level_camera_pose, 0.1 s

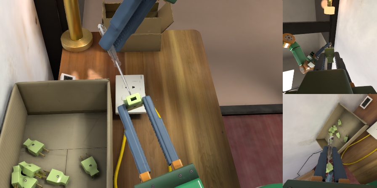R -39 338 398, -55 79 -29, 61 61 51, 12. L -3 381 303, -36 -32 88, -93 14 -34, 25. Camera 642, 1 75 66, 100 -1 0
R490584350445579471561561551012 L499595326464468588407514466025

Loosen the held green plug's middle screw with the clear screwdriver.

R490584350445579471561561551000 L499595326464468588407508465000
